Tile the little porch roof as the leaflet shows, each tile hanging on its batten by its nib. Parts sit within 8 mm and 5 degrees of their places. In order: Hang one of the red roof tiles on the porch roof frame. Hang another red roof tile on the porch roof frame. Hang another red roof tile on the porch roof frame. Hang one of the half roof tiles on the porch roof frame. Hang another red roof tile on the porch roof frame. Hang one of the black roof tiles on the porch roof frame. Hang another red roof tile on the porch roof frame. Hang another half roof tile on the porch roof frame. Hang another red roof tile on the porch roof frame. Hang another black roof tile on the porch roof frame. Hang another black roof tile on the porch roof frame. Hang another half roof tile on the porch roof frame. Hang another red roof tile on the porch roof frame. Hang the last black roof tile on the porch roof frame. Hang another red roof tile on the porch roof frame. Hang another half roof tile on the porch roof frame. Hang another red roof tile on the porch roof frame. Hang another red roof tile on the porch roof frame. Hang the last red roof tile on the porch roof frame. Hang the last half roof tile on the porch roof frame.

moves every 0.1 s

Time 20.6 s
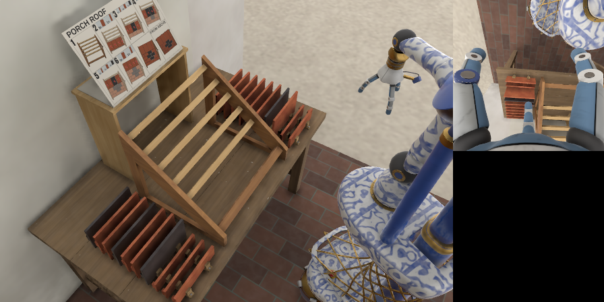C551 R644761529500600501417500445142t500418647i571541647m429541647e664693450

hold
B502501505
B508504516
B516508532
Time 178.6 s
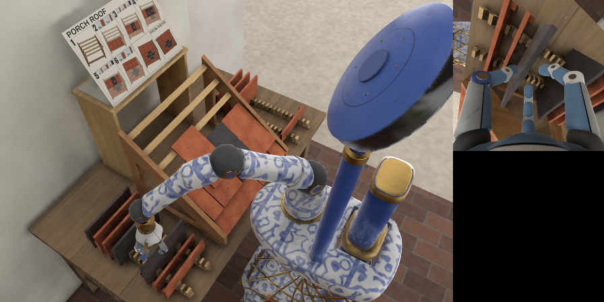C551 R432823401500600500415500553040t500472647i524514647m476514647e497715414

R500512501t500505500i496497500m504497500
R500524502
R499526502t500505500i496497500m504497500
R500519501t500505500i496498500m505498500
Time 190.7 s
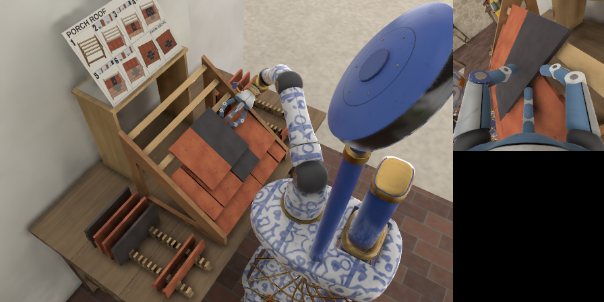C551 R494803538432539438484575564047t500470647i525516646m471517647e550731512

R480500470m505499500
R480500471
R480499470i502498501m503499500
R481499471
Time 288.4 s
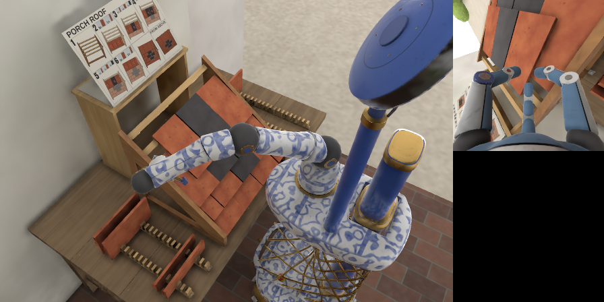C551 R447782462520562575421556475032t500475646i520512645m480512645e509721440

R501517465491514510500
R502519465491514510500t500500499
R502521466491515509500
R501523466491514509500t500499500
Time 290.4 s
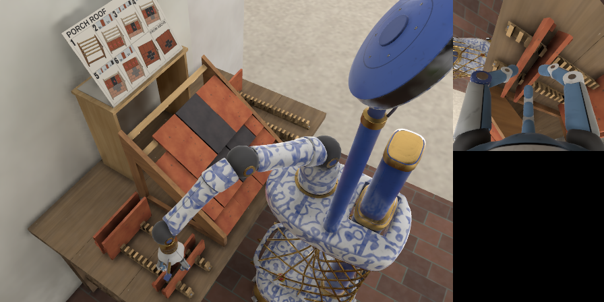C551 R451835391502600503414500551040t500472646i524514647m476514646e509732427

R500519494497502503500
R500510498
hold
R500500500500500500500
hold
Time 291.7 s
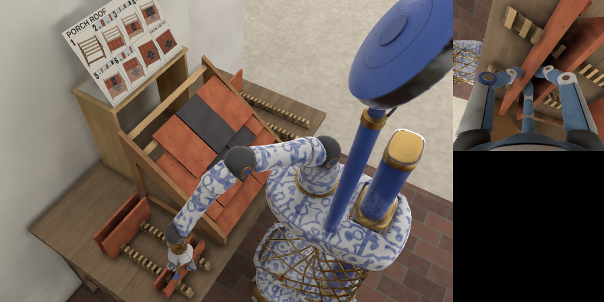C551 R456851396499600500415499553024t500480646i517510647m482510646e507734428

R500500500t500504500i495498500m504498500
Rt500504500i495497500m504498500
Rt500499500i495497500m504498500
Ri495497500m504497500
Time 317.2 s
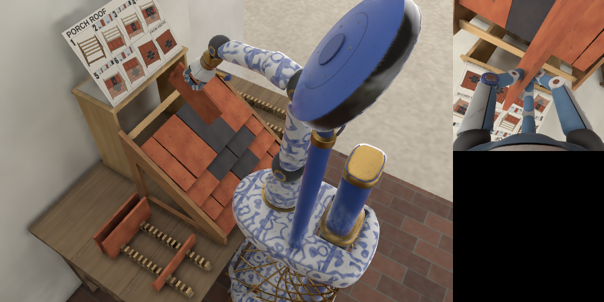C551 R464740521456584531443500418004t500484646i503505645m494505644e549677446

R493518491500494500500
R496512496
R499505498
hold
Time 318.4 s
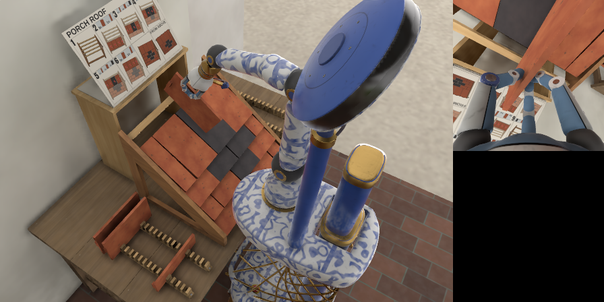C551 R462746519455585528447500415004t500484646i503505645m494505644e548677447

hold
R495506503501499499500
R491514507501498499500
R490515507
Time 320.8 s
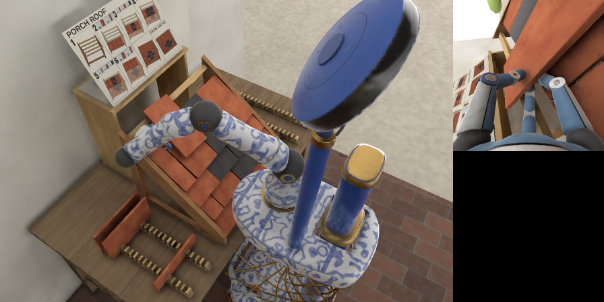C551 R431777503528537589438577487005t500486644i503507646m494507645e482709451

R504503498i468476465
R503502498t500526484i469477467
hold
Ri469477466
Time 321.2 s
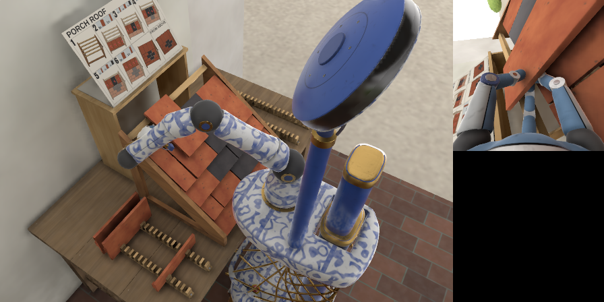C551 R433778503527537589438577487005t500486644i503507646m494507645e482708451

hold
R500501498i469478467
R500500500499500502500t500517490i479484479m521485480
R500499501499501503500t500498499i502497495m499497496
Rt500485502i520508500m482507501
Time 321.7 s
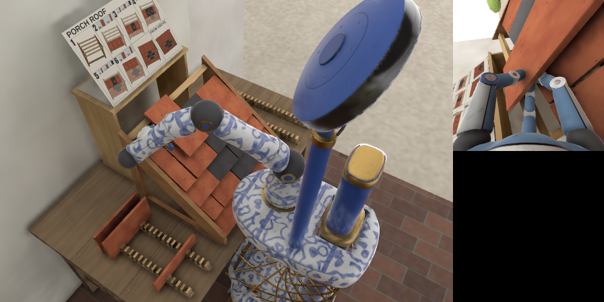C551 R433778503527538589436576487006t500485643i504507645m493508645e483708451

R500499501t500483503i523509501m479508502
Rt500485503i525510502m478509502
R501501499t500495501i522510502m491504501
R500502494i519510502
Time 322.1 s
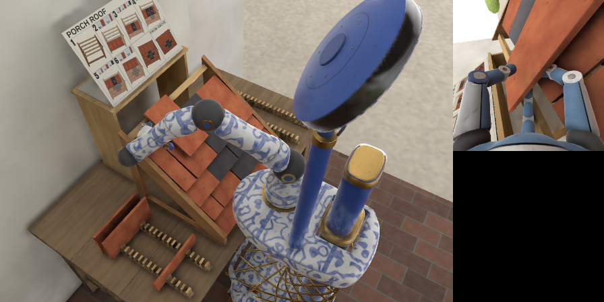C551 R433777503527539588435575487041t500468647i523511644m475513645e483708452

R500503489i516510502m496503501
R503506482501500500500t500501500i512510502m497503501
R506509477i509509502m500501500
R506510475i506508502m501499500
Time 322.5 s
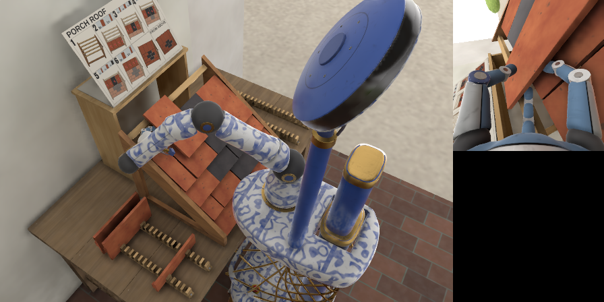C551 R434779497526538589436575487050t500469647i532516646m472517647e483708449

R506509477i504507502m502499500
R504506486i502506501
Ri499505501
Ri498504501
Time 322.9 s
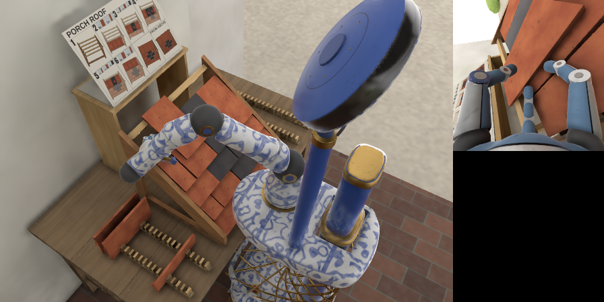C551 R436781491527538589436575487050t500469647i534518647m473516647e483708446

Ri497503501
R500499499t500503500i498502500m502498500
R502491493i493498499
R506481486499501501500t500502500i493497499m502499500
R514472479498503503500i494496499
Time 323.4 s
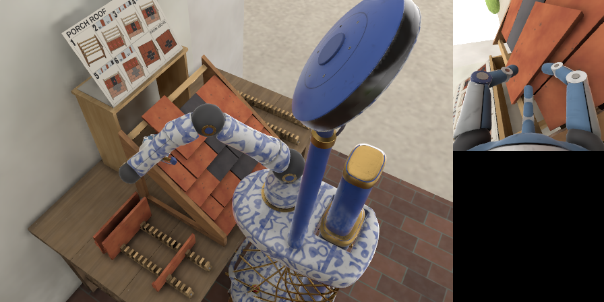C551 R437777488527539588435575487043t500472646i528517647m475514647e485706445

R522470477496506506500t500502500i497498499m503499499
R525482479494509508500t500500501i498498500m501500500
R524496481492512510500t500499500i499499500m499500500
R520505482491513511500t500499500m499500500
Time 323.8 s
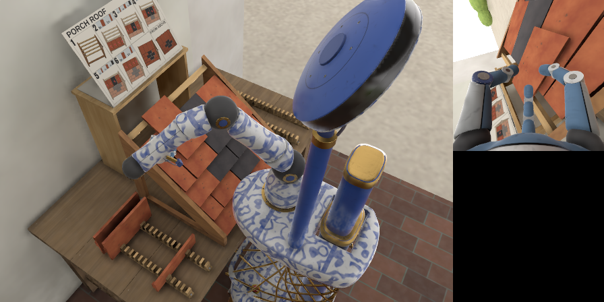C551 R447770479531549581426566489040t500472647i525514647m477514646e494697444

R517507483491513511500
R513508483491513511500
R508509482491513511500
R503509482491513511500
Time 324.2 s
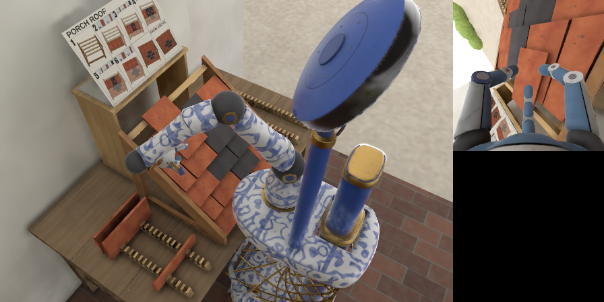C551 R452774472535562570416554494040t500472647i525514647m476514646e498693445

R499509481491512511500
R495509481491512511500
R491509480491512511500
R486509480491512512500
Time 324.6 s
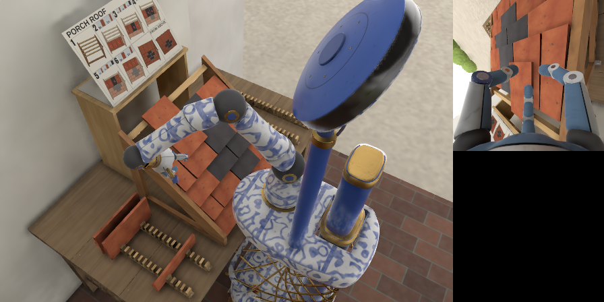C551 R451778463535576554408540504040t500472647i525514647m476514646e499693446

R482509479491512512500
R477510479491512512500e491506506
R473513478491512511500
R469518478490512511500
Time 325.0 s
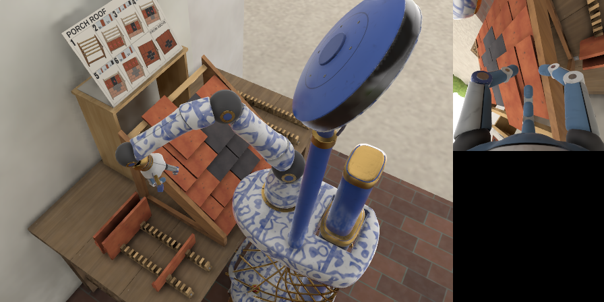C551 R441783452529589536405524519040t500472647i525514647m476514646e495695447

R466522477491512512500
R463526478491511511500
R462530479492510511500
R461531480493510510500
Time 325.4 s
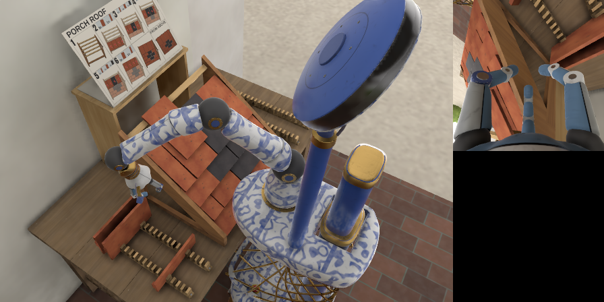C551 R426794442520596520406512532040t500472647i525514647m476514646e487703447

R461530480493509510500
R460529481493508510500
R459529482493508509500
R458529482494508509500
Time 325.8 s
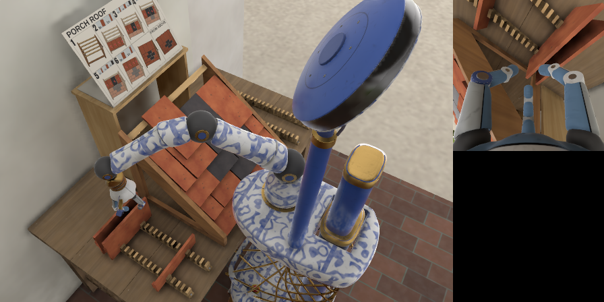C551 R411805434511599510410506543040t500472647i525514647m476514646e477716446

R460530483495508508500
R467530486496506507500
R476530491497504506500
R486525495498502504500
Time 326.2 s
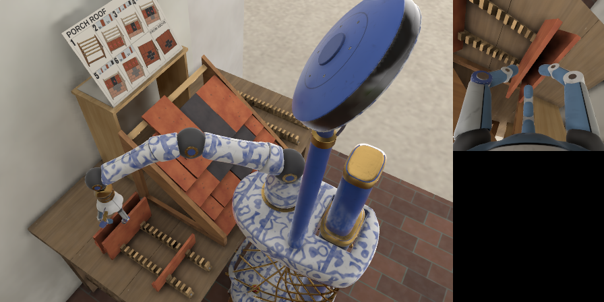C551 R395819427501600502415500552040t500472647i525514647m476514646e469731443

R493518497
R497509499499500501500
R499503500
hold
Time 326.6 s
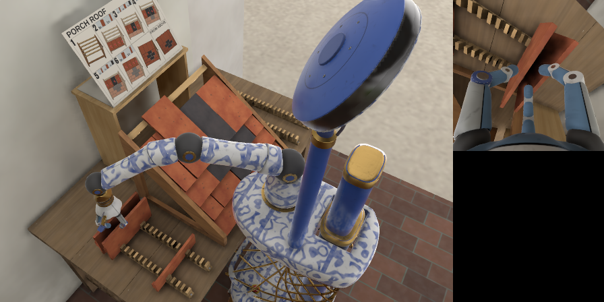C551 R393824426500600500415500553040t500472647i525514647m476514646e468735443

R500500500
R500502500t500503500i498499500m502499500
R501512500t500505500i496498500m504498500
R501522500t500505500i496498500
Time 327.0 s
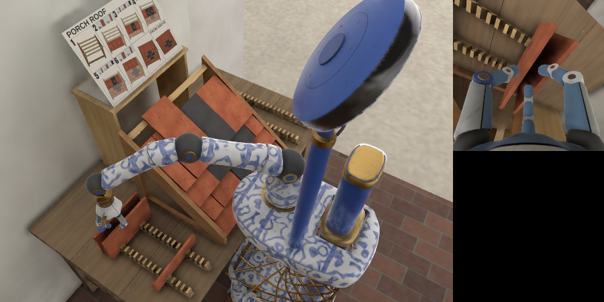C551 R392824426500600500415500553038t500474647i524514647m477513646e467735443

R501524500t500505500i496497500m504498500
R500519500t500505500i496497500m504498500
R500511500t500505500i496497500m504498500
R500504500t500505500i495498500m504498500
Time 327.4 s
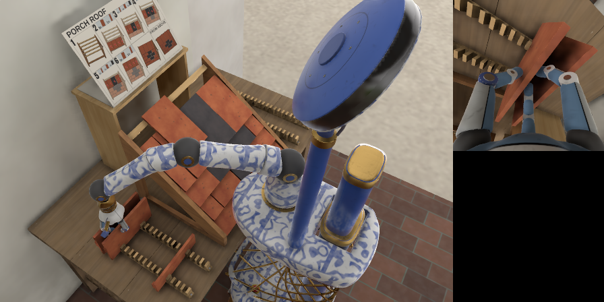C551 R393834426500600500415500553024t500481647i518510647m482510646e466740443

Rt500505500i495498500m504498500
Rt500500499i495498500m504498500
Rt500499500i495497500m504498500
Ri495497500m504497500
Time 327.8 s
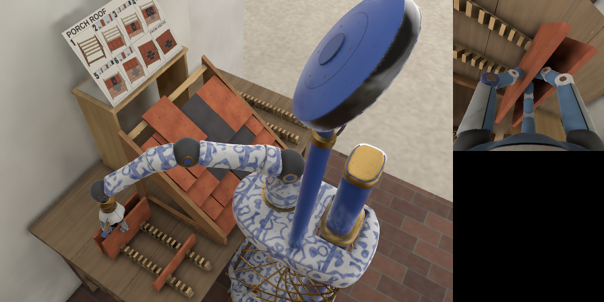C551 R393834426500600500415500553017t500483647i514509647m486509647e466740443

Ri495496500m504497500
R500500500i495496500m504497500
Ri494496499m500499500
Rt500502499m501499499
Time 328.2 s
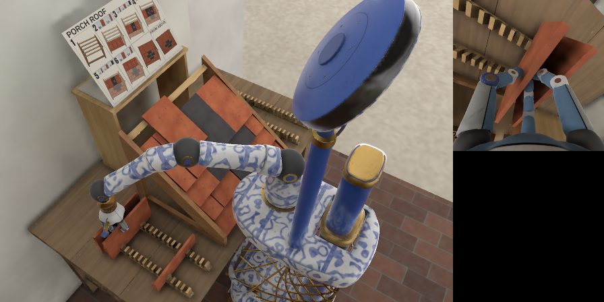C551 R393834426500600500415500553011t500481647i508506648m490506647e466740443

Rt500514493i485490489m515491490
Rt500525486i473483476m528484478
Rt500532479i468479466m533480469
Ri469479468
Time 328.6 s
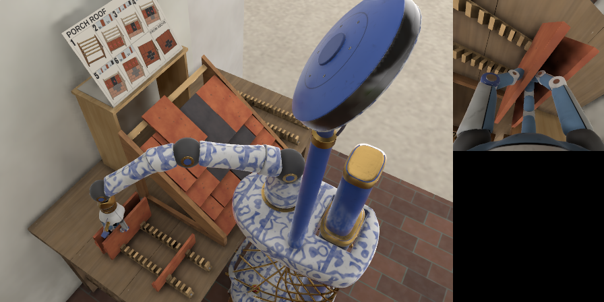C551 R393834426500600500415500553004t500484646i504505646m494505644e466740443

Rt500530480i468480467
hold
hold
hold
R501498501
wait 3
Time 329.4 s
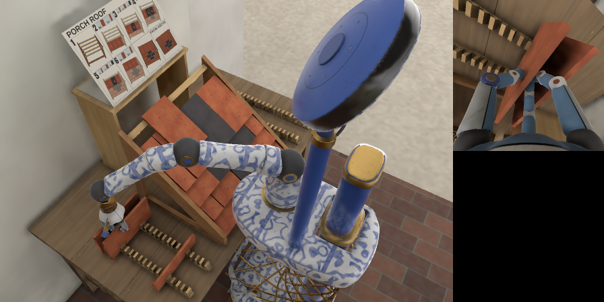C551 R393834426500600500415500553004t500484646i504505646m494505644e466740443

R501490501493500504500
R501483502487500508500
R502480504484500511500
R502482502483500511500
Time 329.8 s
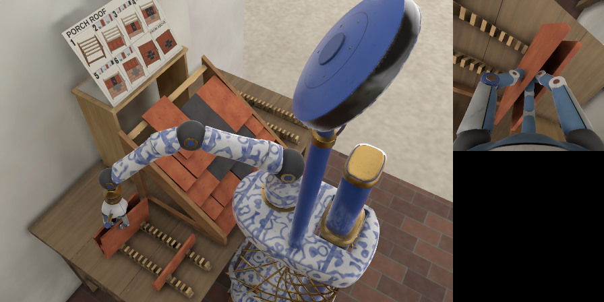C551 R393830427490598485415499553004t500484646i504505646m494505644e469730452

R502482502483500510500
R501479503484500510500
R501471502487500508500
R502461502490500506500
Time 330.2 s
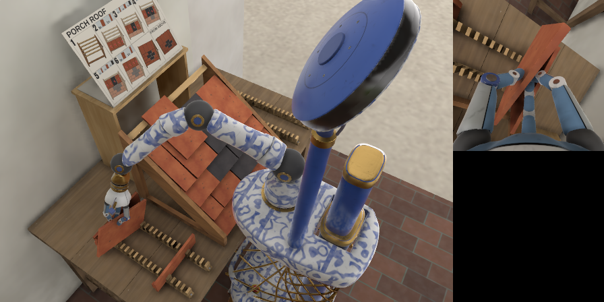C551 R393819427476590463415499553004t500484646i504505646m494505644e475723466

R502451502492501505500
R503445504493501504500
R504442505495502503500e522476512
R505441507497502501500e522475506
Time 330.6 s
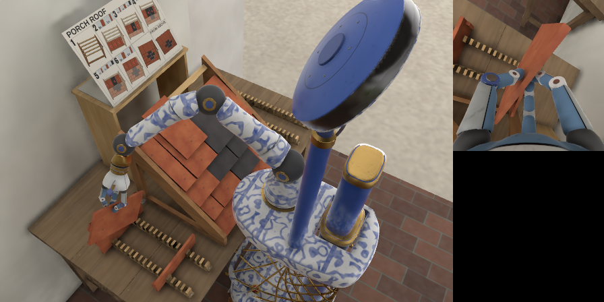C551 R394800428471585457416499555004t500484646i504505646m494505644e484712473

R506442508498503500500
R507442508499504500500
R507442508500504500500
R507442508500504500500
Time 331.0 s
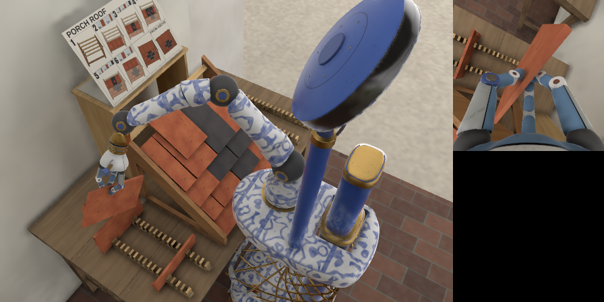C551 R397773432468585458420499559004t500484646i504505646m494505644e494701471

R509444511499505499500
R511445515499506500500
R515447519500508500500
R518449522500511500500
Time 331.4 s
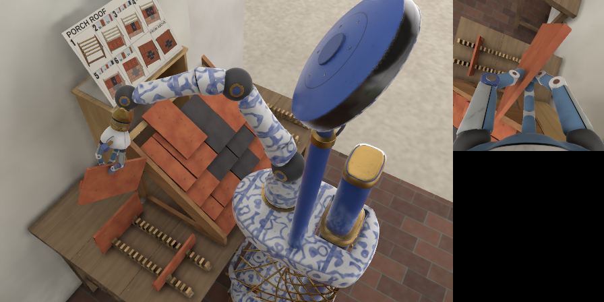C551 R401754437464585460425499566004t500484646i504505646m494505644e504693468

R521453526500513499500
R524457530500514499500
R528465534500516500500
R531474538500518500500
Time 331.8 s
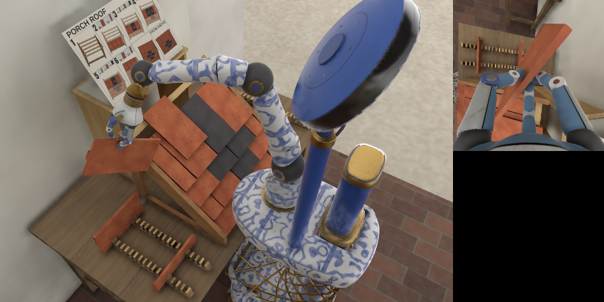C551 R412736451456585470443499582004t500484646i504505646m494505644e519684464

R532485540500519500500
R532494540500519500500
R532499541500519499500
R533501541500520499500
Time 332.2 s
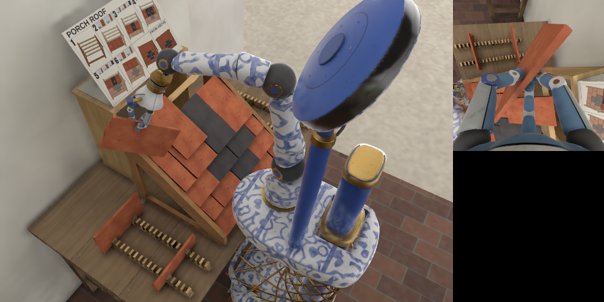C551 R425734469449584483468500595004t500484646i504505646m494505644e533679456

R533501540500520499500
R533500540500519500500t500529481
R532500540500519500500
R532501540500519499500
